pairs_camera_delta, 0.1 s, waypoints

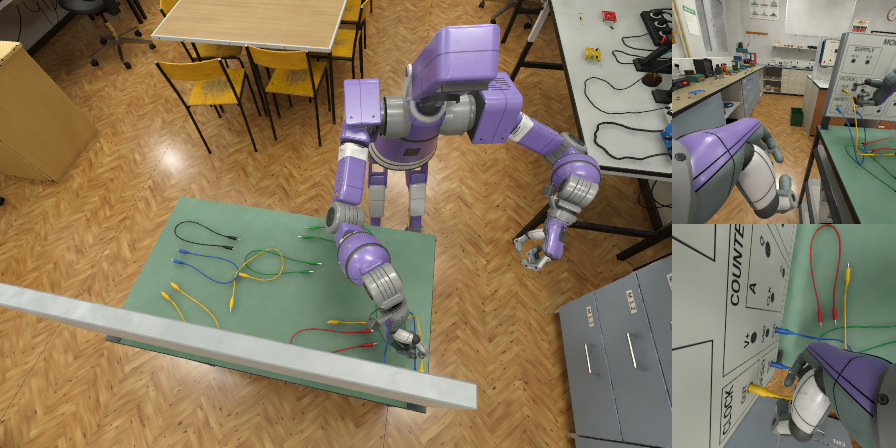R 199 312 739, 72 68 -8, -30 42 86, 10, tips 18 29 107, 18 65 108, 6 43 74, -10 40 66. L 508 93 886, -57 48 67, -10 -85 52, 10, tips 17 -29 106, 17 -65 108, 6 -44 74, -10 -40 66. Base. Camera 1018, -4 -49 -87

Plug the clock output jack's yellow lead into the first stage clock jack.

R: position x=-8 y=-17 z=+6 rotation rx=-0.1 ry=+0.0 rz=-0.2 grip=+1 thumb thumb_x=+0 thumb_y=+0 thumb_z=+0 index index_x=+0 index_y=+1 index_z=+0 middle middle_x=+0 middle_y=+0 middle_z=+0 ring ring_x=+0 ring_y=+0 ring_z=+0 | L: position x=-19 y=+22 z=-1 rotation rx=+2.2 ry=-0.7 rz=-4.0 grip=+1 thumb thumb_x=+0 thumb_y=+0 thumb_z=+0 index index_x=+0 index_y=-1 index_z=-1 middle middle_x=+0 middle_y=+1 middle_z=+0 ring ring_x=+0 ring_y=+0 ring_z=+0 | base forward=+0 left=+0 turn_left=+0.0
